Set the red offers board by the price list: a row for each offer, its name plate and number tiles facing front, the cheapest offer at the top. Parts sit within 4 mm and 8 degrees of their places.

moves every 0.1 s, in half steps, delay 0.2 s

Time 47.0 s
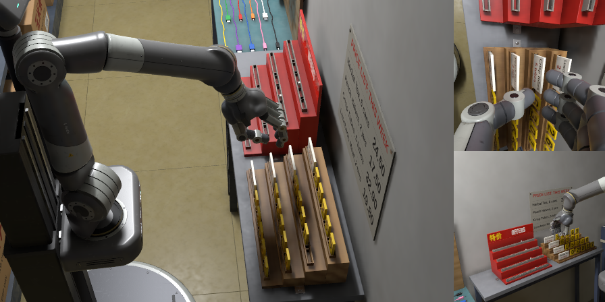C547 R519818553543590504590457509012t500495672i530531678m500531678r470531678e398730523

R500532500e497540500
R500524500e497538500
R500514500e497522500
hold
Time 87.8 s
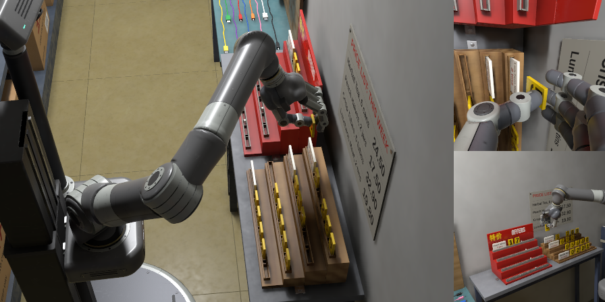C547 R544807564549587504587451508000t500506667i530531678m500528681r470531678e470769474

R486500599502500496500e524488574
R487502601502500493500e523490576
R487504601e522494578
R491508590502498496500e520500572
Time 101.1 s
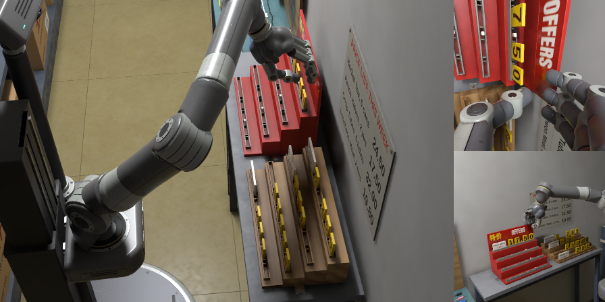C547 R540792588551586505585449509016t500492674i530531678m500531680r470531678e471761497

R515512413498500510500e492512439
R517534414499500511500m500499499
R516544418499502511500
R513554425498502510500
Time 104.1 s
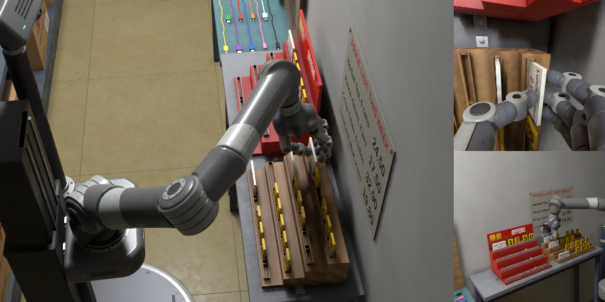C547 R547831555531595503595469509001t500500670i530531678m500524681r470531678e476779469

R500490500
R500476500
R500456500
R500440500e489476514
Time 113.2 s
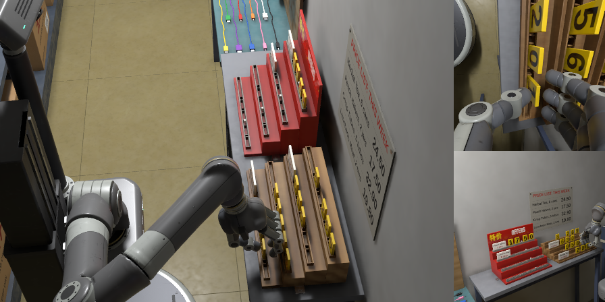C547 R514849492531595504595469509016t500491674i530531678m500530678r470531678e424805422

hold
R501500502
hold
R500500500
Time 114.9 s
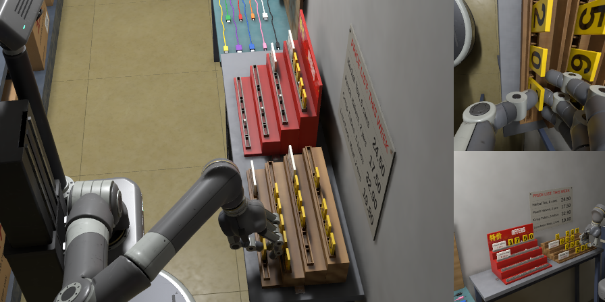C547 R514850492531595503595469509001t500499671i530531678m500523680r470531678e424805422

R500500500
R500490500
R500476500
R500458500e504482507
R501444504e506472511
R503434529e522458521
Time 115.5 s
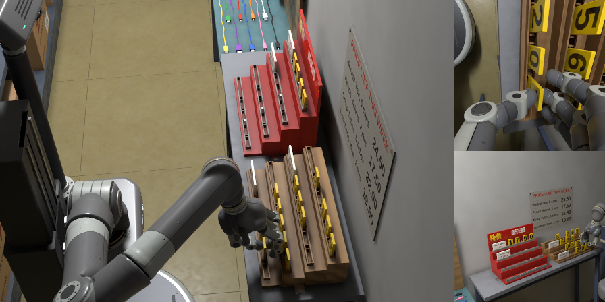C547 R514847492531595503595469509001t500499671i530531678m500523680r470531678e424803423

R504434556e541452528
R508452579e561456533
R509472593e572462537
R510482600499500498500e575466542
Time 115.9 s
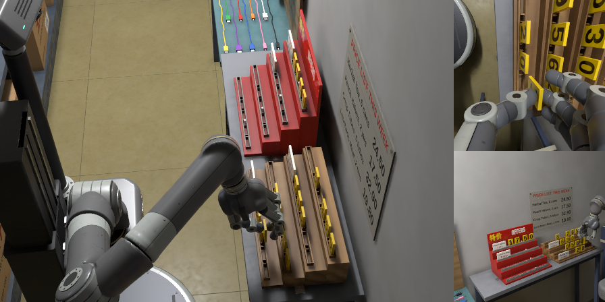C547 R514833501531595503595469509001t500499672i530531678m500523680r470531678e432793429

R510484600
R510486600502500499500
R510488600
R510486600502500499500e569472560
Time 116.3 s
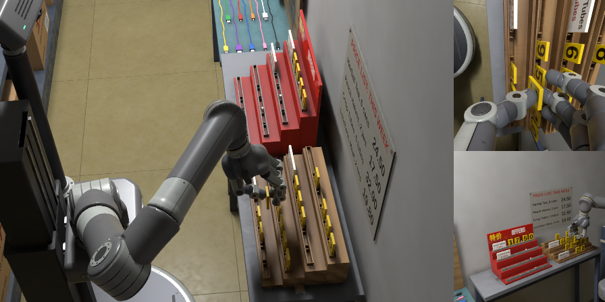C547 R516828523531595502595469509001t500499672i530531678m500523680r470531678e448784440

R510484600e567476564
R508486599e560474570
R508486599e552474574
R510486600e548474577
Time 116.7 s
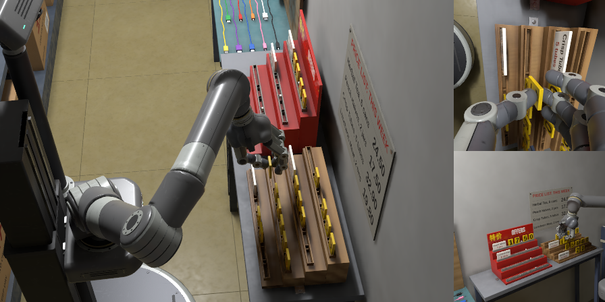C547 R518825546531595502594468509001t500499672i530531678m500523680r470531678e463777456

R510486600503500497500e544476580
R508486599e539480582
R508486599e534482586
R510486600e532484590
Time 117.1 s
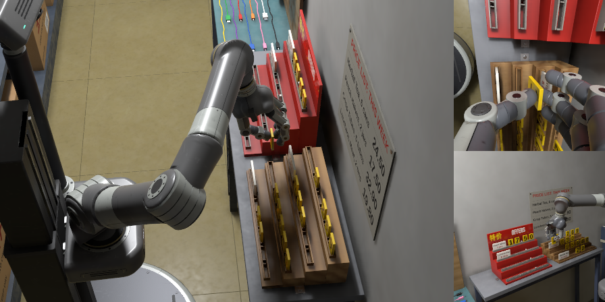C547 R521822571532595503594468508001t500499672i530531678m500523680r470531678e473771475

R510486600500498497500e528488591
R511486599e522492593
R510486600e517494594
R510486600e515498594
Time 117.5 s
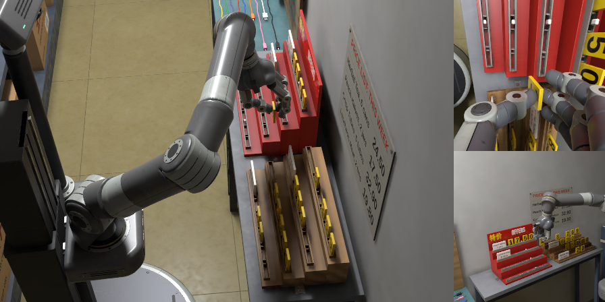C547 R522819591532595502594467509001t500499672i530531678m500523680r470531678e479768497

R511486599503500497500e510502595
R511488599e507508597
R510492598e504514597
R510506588e505518586
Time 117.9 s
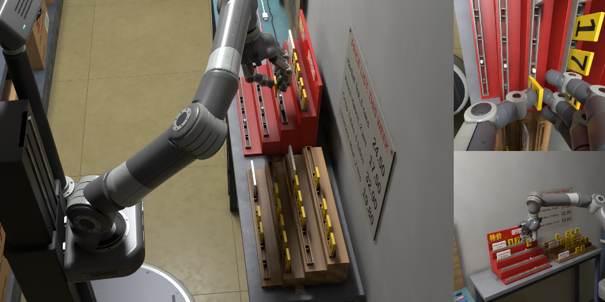C547 R524816613533594503594467509001t500499672i530531678m500523680r470531678e480768519

R508520571e507522566
R507532541500500497500e512522534
R505536516
R503530503
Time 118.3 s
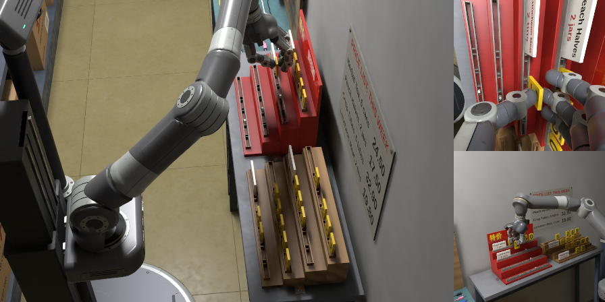C547 R525818631533594503594467509001t500499672i530531678m500523680r470531678e482772535

R502518499
R502508499502498499500
R502502499
hold
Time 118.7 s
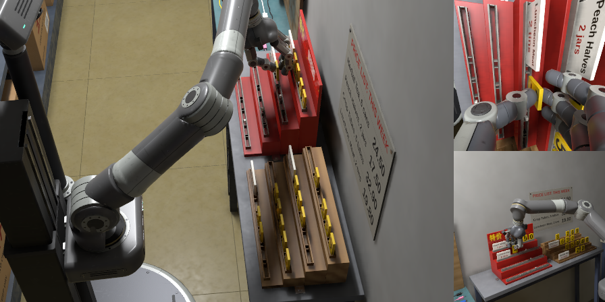C547 R526823632534594503594466509001t500499672i530531678m500523680r470531678e483773534

hold
R500500500501500504500
R498502501501500507500
R500508500
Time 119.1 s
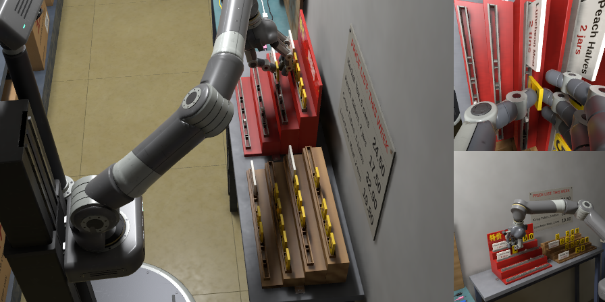C547 R526823632533594504594467509001t500499672i530531678m500523680r470531678e484774534

R499514498
R499516498
R500516500
R500510500
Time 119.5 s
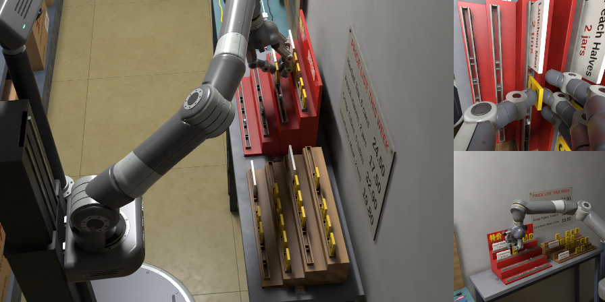C547 R526826632531595504594468509001t500499672i530531678m500523680r470531678e485775534

hold
R500500500
hold
Rt500492503m500505500
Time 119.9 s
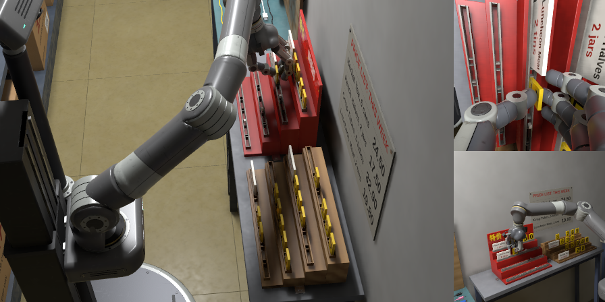C547 R526827632531595504594468509001t500499672i530531678m500523680r470531678e485775534

Rt500491503m500504500
Rt500490504
Rt500494502m500503499
Rt500499500m500503499
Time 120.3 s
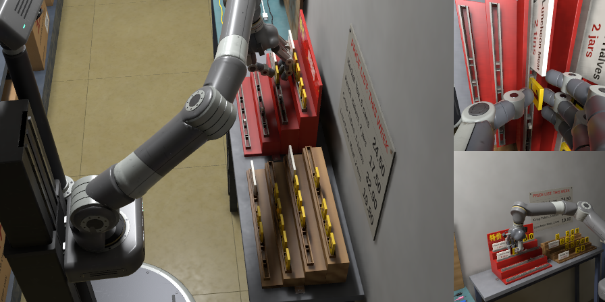C547 R526827632531595504594468509012t500492674i530531678m500527680r470531678e485775534

Rt500501499m500503499
Rt500502499m500503499
hold
Rm500501499
hold
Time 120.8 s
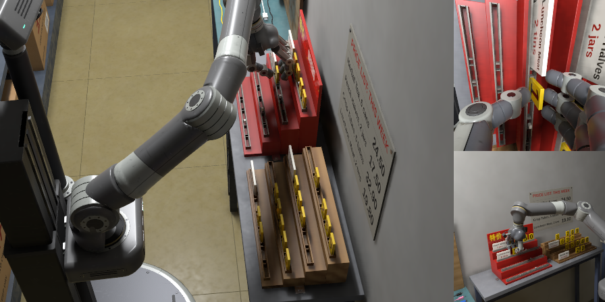C547 R526827632531595504594468509016t500491674i530531678m500531679r470531678e485775534

hold
R500484500
R499468496
R498462481e490486490
R501464463e493486469
R501480435e496482438
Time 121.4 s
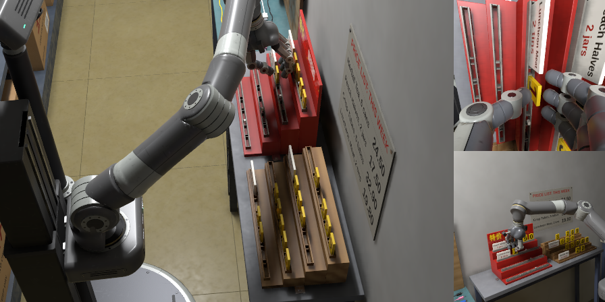C547 R526823631531595504594468509016t500491674i530531678m500531678r470531678e483773533

R498494412e499482413
R496504400e499488403
R497510402e496494403
R496514403e492498408
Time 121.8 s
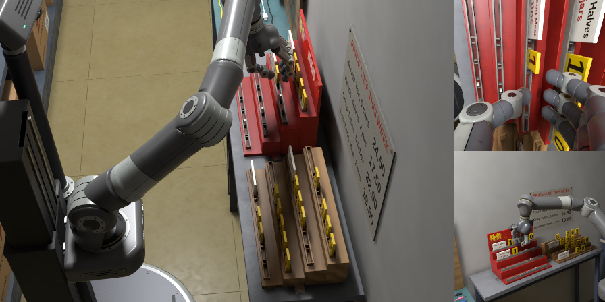C547 R525820613532595504594468509016t500491674i530531678m500531678r470531678e483770515

R496516403e488500409
R497518404e485504412
R497518404e482508414
R497516404e477510415
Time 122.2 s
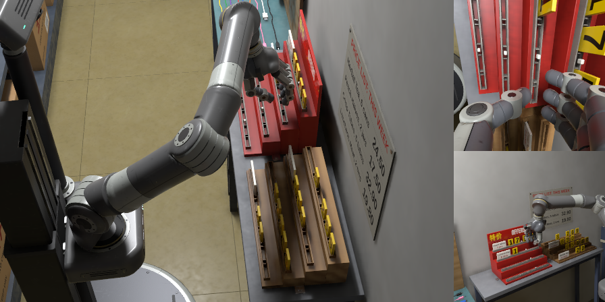C547 R525822594532595504594468509016t500491674i530531678m500531678r470531678e480770493

R496516403498502504500e473514416
R497516402e470516419
R497516404e466518420
R497516404e462520422
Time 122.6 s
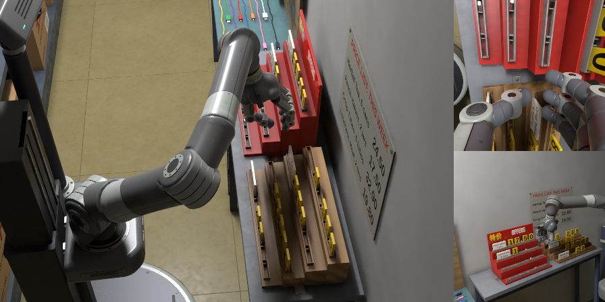C547 R524826572531595504595469508016t500491674i530531678m500531678r470531678e474774473

R497518404e457522424
R497520404e453524427
R497522407e452526431
R497528417e456528440
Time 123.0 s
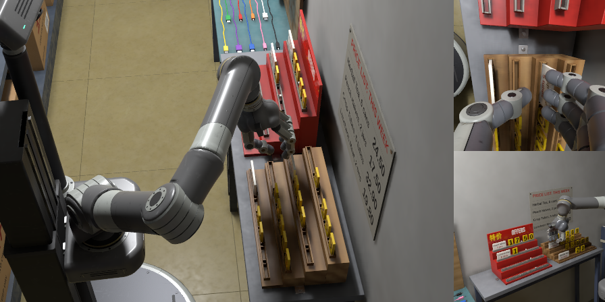C547 R523830551531595504595469508016t500491674i530531678m500531678r470531678e464779455

R497532430e464526452
R499538457e480522470
R500540482e496518485
R502534496e503512495
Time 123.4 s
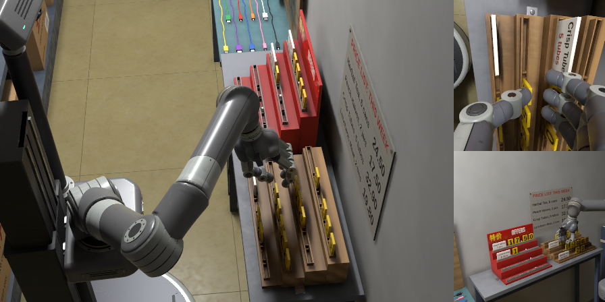C547 R523836534531595504595469508016t500491674i530531678m500531678r470531678e457786444

R499524498e505510496
R498514501
R500508500
hold
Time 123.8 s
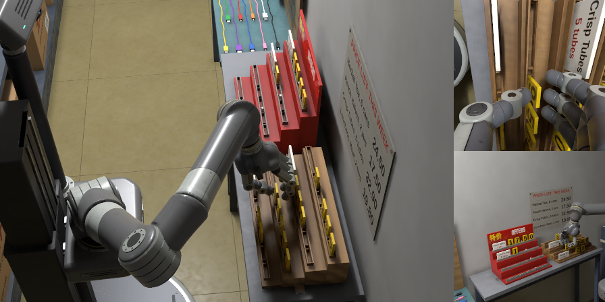C547 R523843532530595503595470508016t500491674i530531678m500531678r470531678e457788443

R500500500
hold
hold
Rt500510495m500496501
Rm500497501
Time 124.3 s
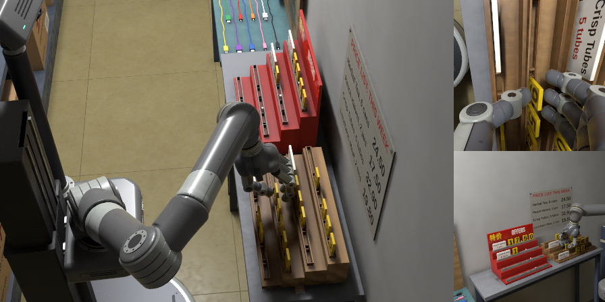C547 R523844532530595503595469508016t500491674i530531678m500531678r470531678e458788443

Rm500497501
Rt500504497m500497501
Rm500497501
Rm500496500
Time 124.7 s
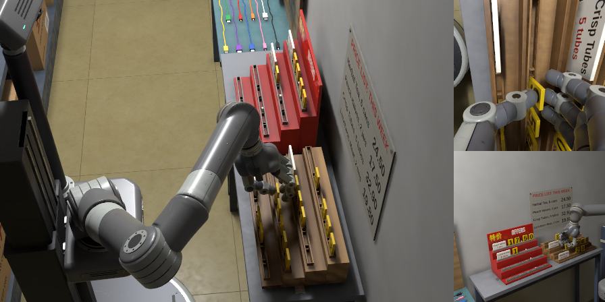C547 R523844532530595503595469508004t500500669i530531678m500527679r470531678e458788443

Rm500495500
Rm500495499
Rt500500501m500495499
Rt500499502
Rt500500501
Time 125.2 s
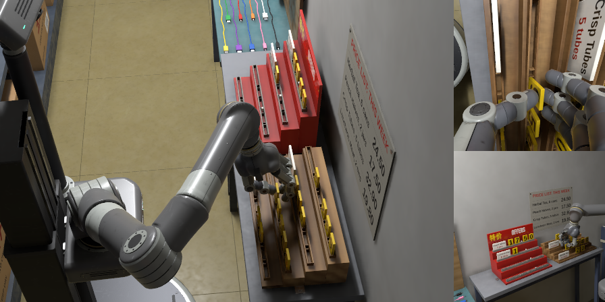C547 R523844532530595503595469508001t500500669i530531678m500524680r470531678e458788443

Rt500500501
R500500500
R500490500
R500476500
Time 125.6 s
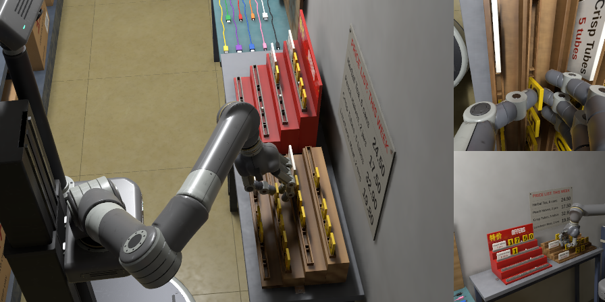C547 R523844532530595503595469508001t500499670i530531678m500524680r470531678e457788443

R501458504
R500446513
R501442543e519466539
R504448574499498498500e540464558
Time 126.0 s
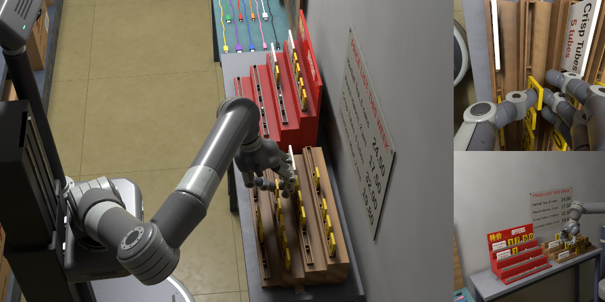C547 R523837533530595503595469508001t500499671i530531678m500524680r470531678e456784445

R506462593e548462572
R506474599e548466577
R505478601e546472581
R505480601e541476582
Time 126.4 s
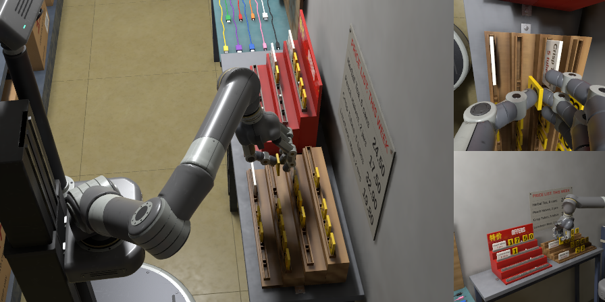C547 R524827550531595503595469509001t500499671i530531678m500524680r470531678e466775460

R504480600e537478583
R504480600502500496500e534480586
R505480601e530484587
R507480600e526486589
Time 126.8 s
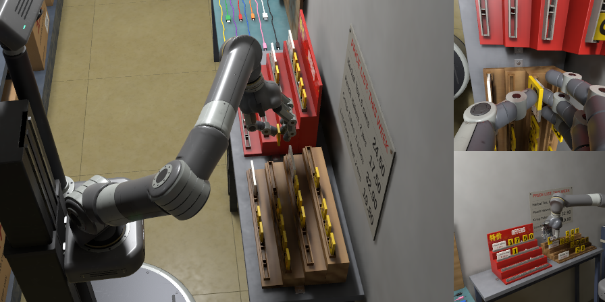C547 R525822573531595502595469509001t500499671i530531678m500524680r470531678e474770480

R507480600e520490592
R507482600e517494594
R505482601e513498595
R506486599e512502594
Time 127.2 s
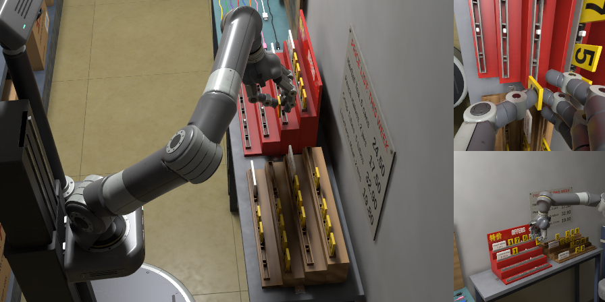C547 R526817598532595502594468509001t500499671i530531678m500524680r470531678e479767502

R505500589e510510582
R504516571502500496500e513518564
R504530543
R504536517
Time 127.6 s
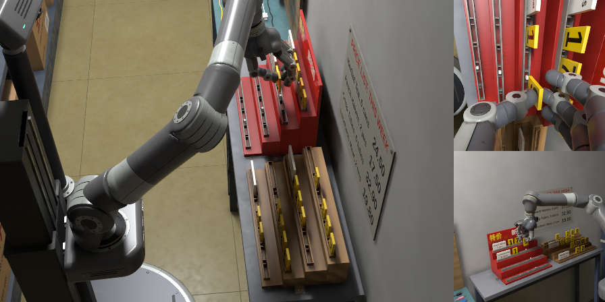C547 R527816616532595502594468509001t500499671i530531678m500524680r470531678e481769522

R504528502
R502518499
hold
hold
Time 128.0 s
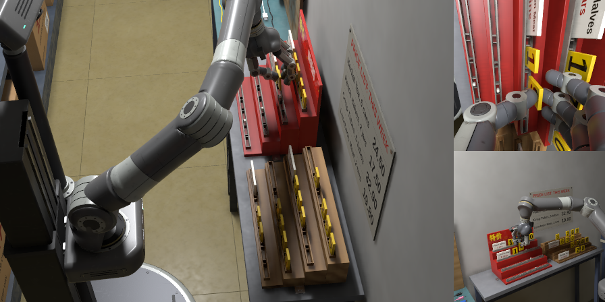C547 R527822620533594503594467509001t500499671i530531678m500524680r470531678e483771523

hold
hold
R499502498501500504500
R499504498502500506500
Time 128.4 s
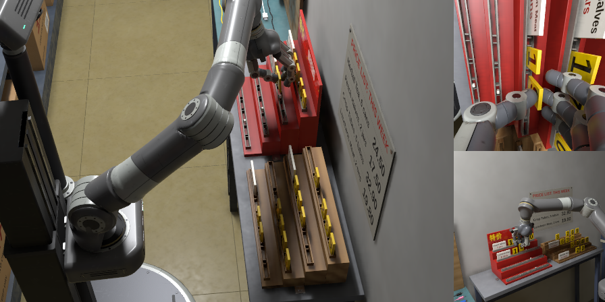C547 R527823620533594503594467509001t500499671i530531678m500524680r470531678e484771522

R500508500
R500512500
R500516500
R500518500
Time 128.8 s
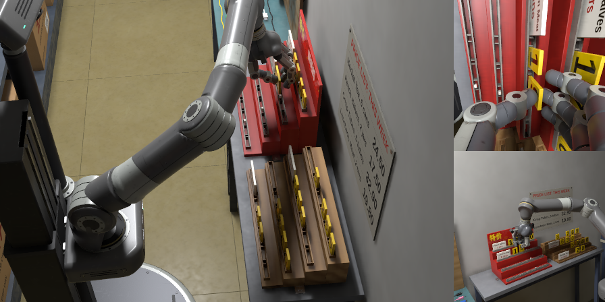C547 R527825620531595504595469508001t500499671i530531678m500524680r470531678e485772522

R500512500
hold
hold
Rt500493504m500505500
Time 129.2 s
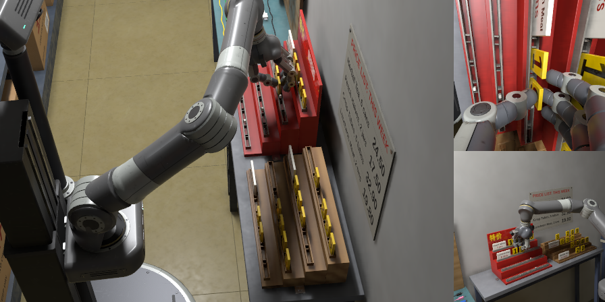C547 R527827620531595504595469508001t500499671i530531678m500524680r470531678e485773521

Rt500489505m500504500
Rt500488505
Rt500493502m500504499
Rt500499500
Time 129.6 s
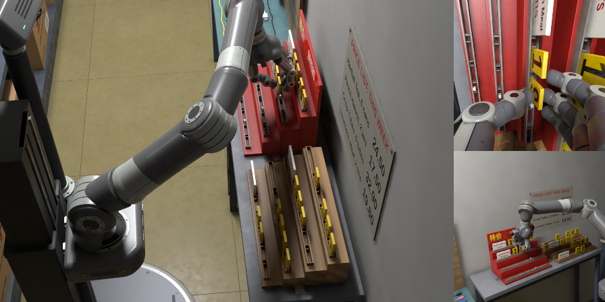C547 R527827620531595504595469508013t500491675i530531678m500527680r470531678e485773521

Rt500503499m500503499
Rm500501499
hold
Rt500501499
Rm500501500
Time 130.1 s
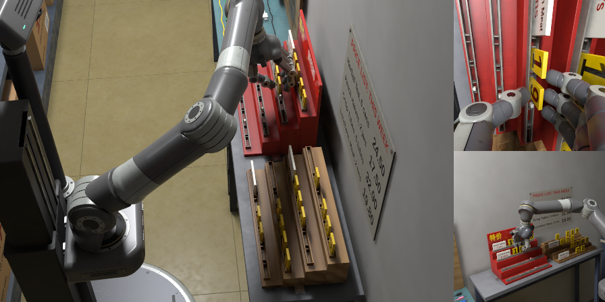C547 R527827620531595504595469508015t500491674i530531678m500530678r470531678e485773521

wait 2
R500484500
R499466498
R499450493e485484504
R505442483e483482498
R511444457498500501500e480476475
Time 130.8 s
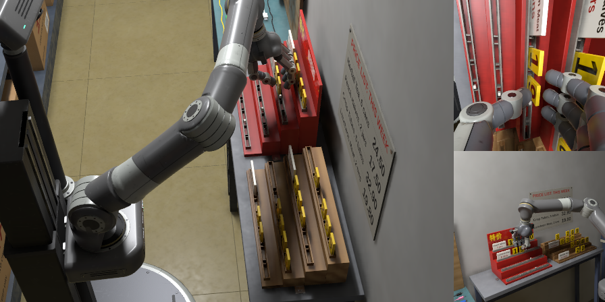C547 R527822620531595504595469508016t500491674i530531678m500530678r470531678e483771522

R517452432e481476451
R523466414e484482433
R524480409e486488426
R524490409e485494425
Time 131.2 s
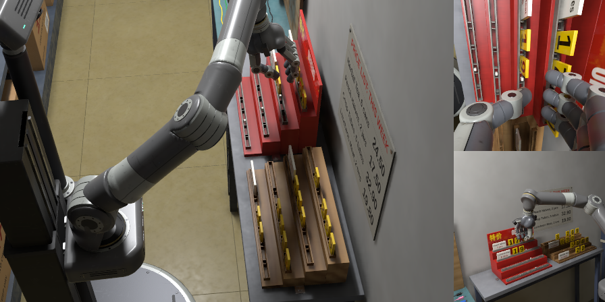C547 R530811609531595504595469509016t500491674i530531678m500531678r470531678e479766512

R524496409e485498427
R522500407e483500429
R522500407e482502430
R524500406e480504434
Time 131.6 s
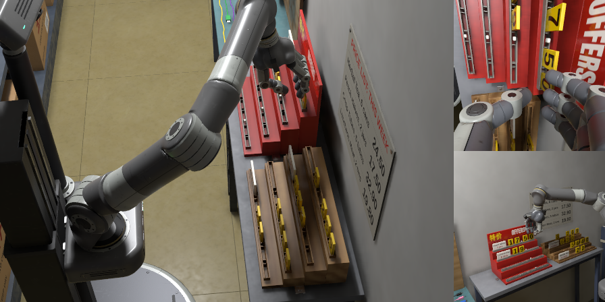C547 R536809585531595504595469509016t500491674i530531678m500531678r470531678e476765495

R524500409e478506438
R524500409e478506441
R524502409e477508444
R524508409e477512444
